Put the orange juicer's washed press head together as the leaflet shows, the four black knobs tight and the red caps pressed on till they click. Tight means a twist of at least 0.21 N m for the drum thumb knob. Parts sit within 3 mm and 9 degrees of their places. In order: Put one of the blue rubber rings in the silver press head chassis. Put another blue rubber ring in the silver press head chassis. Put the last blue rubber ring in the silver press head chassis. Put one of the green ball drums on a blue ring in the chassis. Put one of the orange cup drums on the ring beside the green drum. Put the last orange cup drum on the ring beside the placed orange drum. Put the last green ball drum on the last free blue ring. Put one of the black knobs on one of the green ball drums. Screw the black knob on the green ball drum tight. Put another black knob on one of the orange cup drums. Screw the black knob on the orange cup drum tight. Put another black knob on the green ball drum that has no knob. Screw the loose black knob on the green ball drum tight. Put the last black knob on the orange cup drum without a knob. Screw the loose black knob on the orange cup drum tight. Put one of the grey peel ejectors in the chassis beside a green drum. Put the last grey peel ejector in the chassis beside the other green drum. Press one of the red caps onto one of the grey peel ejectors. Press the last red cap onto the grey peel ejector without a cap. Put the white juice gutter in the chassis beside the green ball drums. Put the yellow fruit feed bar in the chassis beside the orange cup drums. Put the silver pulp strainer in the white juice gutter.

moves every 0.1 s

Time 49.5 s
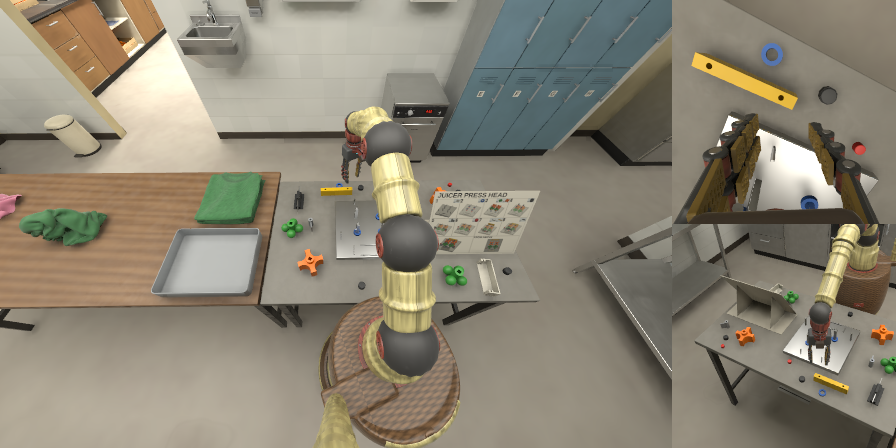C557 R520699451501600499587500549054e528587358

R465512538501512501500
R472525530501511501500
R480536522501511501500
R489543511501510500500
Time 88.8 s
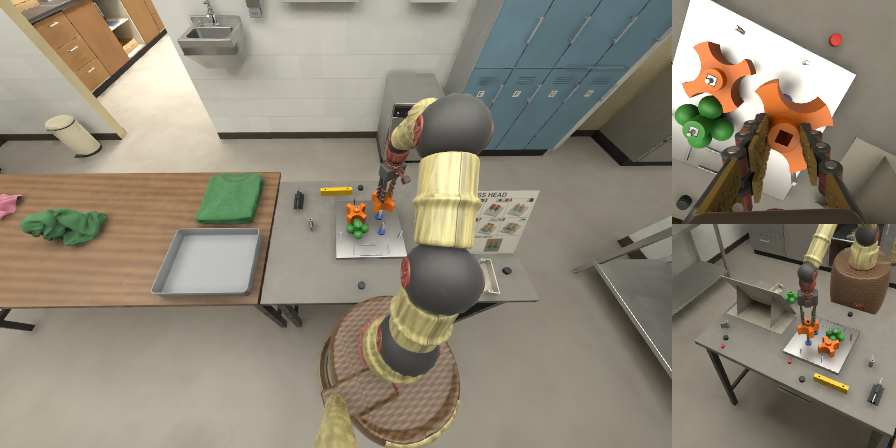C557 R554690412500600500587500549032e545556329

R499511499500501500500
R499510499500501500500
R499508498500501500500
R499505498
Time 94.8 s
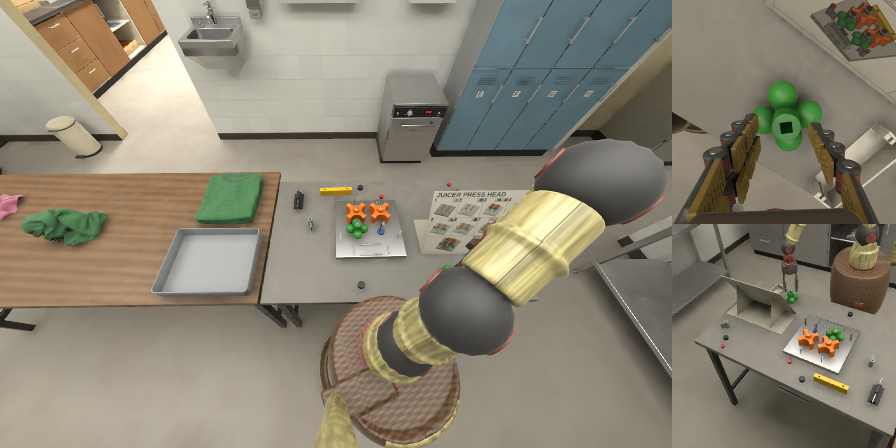C557 R625712337500600500579500562054e581555301

R503518499500500500471
R500516498
R499512498
R499506499
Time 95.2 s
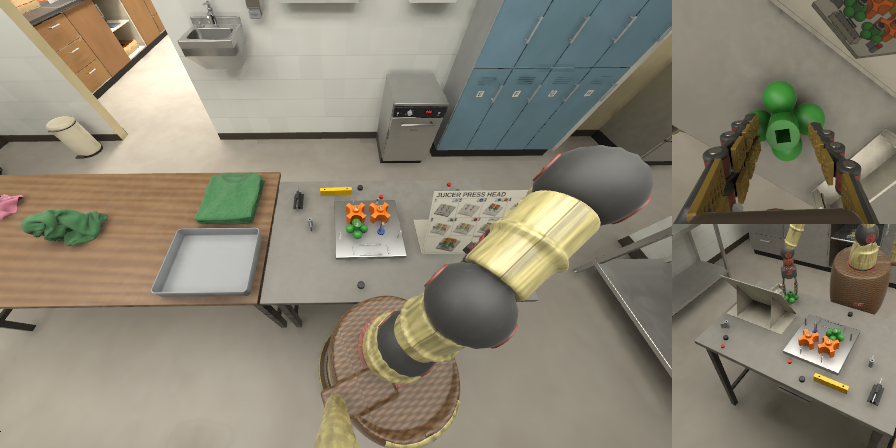C557 R625720337500600500579500562054e585560303

hold
hold
hold
hold
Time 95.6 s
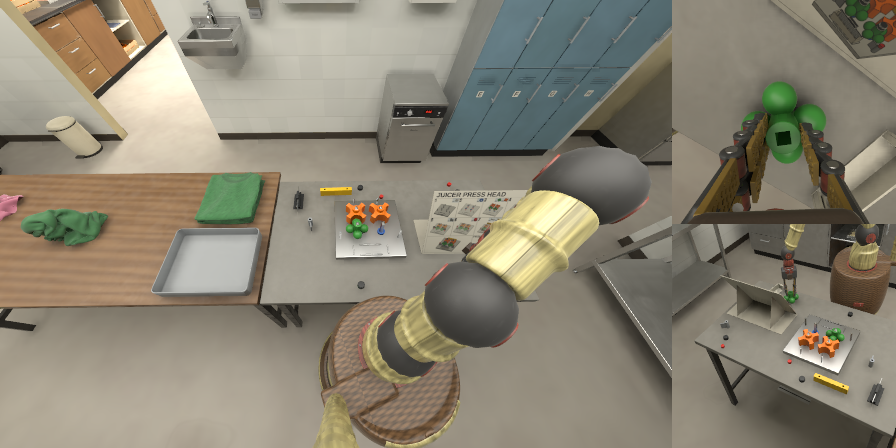C557 R625720337500600500579500562034e585560304

hold
hold
R499490499
R499481499500501500500
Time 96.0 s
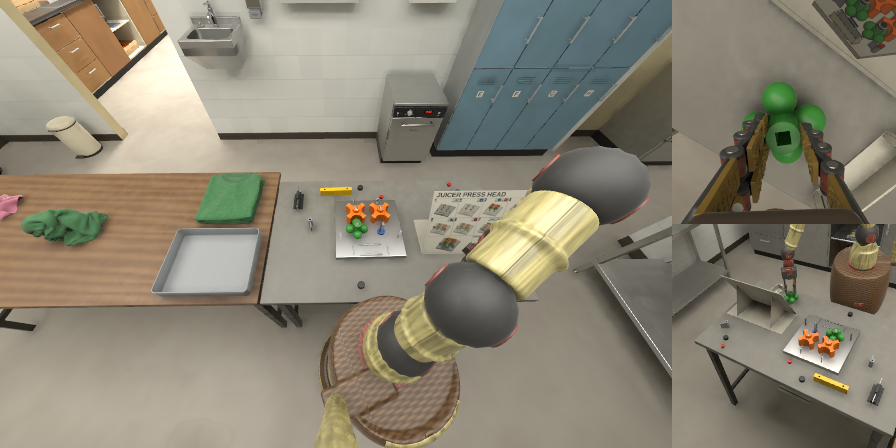C557 R625720337500600500579500562034e585560303

R500466499500504500500
R499455499500507500500
R498447501500509500500
R493445504500510500500
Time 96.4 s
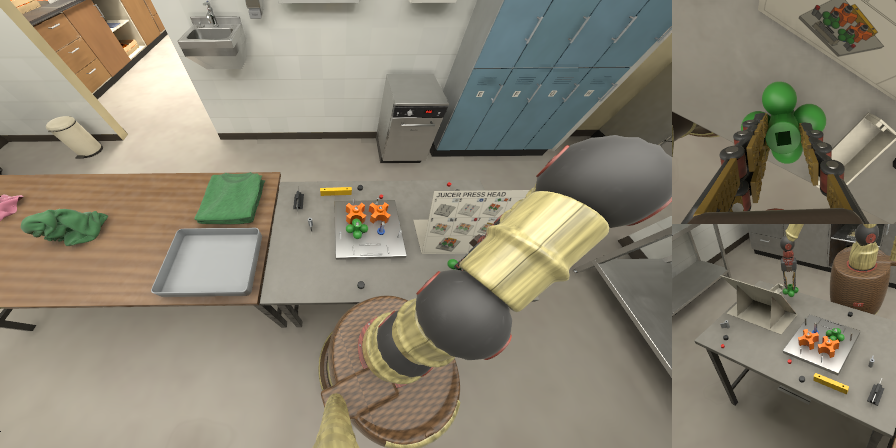C557 R625706337501600500583499556034e576551297

R484450511500510501500
R474459518500510501500
R463474526500511501500
R457486530500511501500
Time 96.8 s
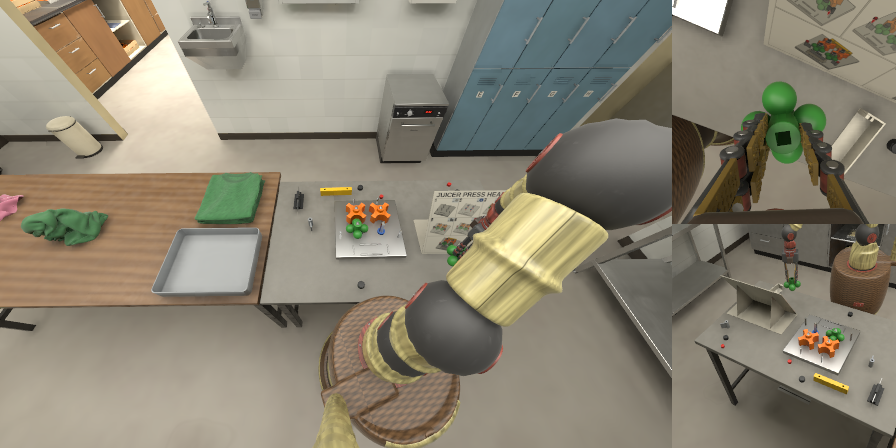C557 R616687344501600500591499542034e565543292

R454494533500510501500
R454497533500510501500
R453498533501511501500
R453498533501511501500
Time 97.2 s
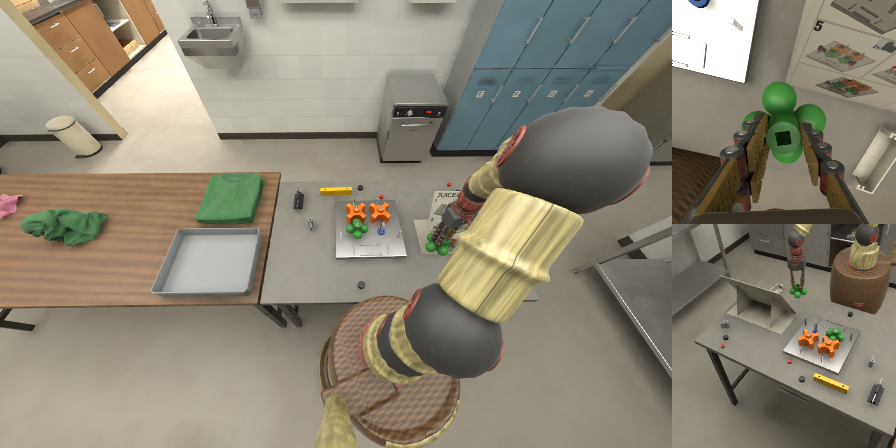C557 R600686356501600499595500530034e558542296

R453498533501510501500
R454498533501510501500
R454498533501510501500
R453498533501511501500
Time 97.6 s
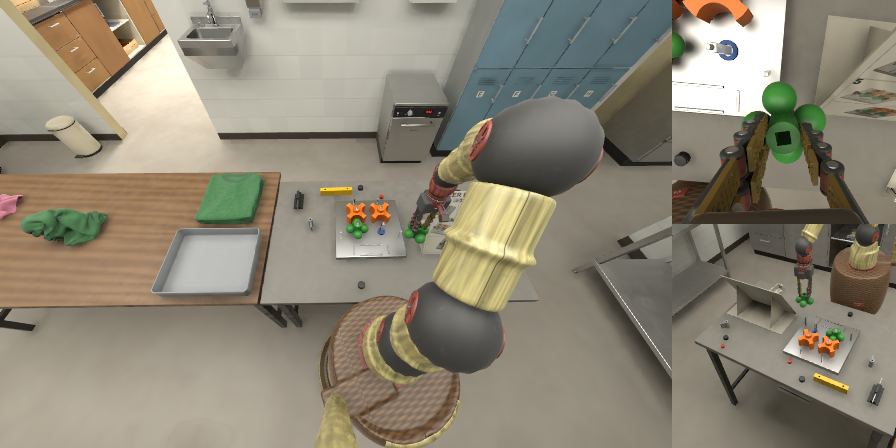C557 R580686371501600499599499514034e552543302

R453499533501511501500
R454500532501510501500
R457502530501509501500
R462504526500509501500
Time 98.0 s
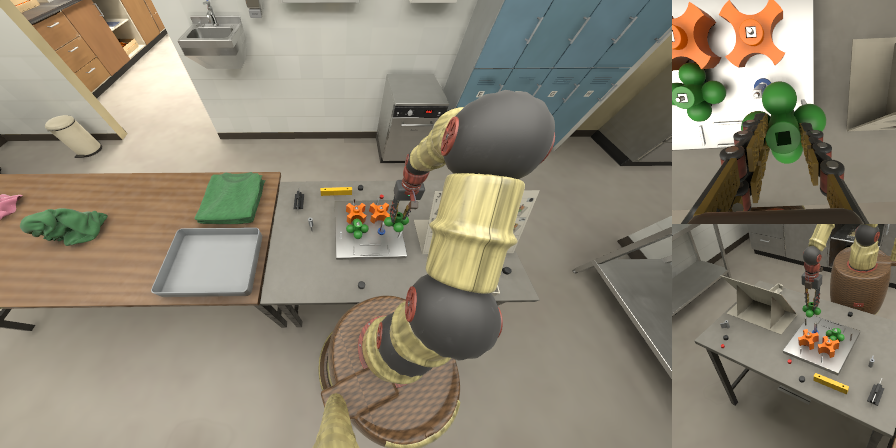C557 R562687385501600500600499500034e547546310

R473507518500507501500
R485507510501504501500
R494505503
hold
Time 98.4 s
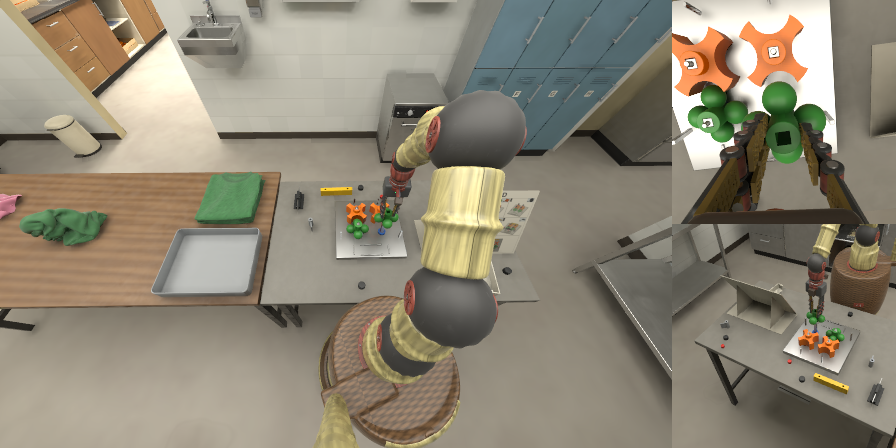C557 R555690390500600500600500493034e545548314

hold
hold
hold
hold
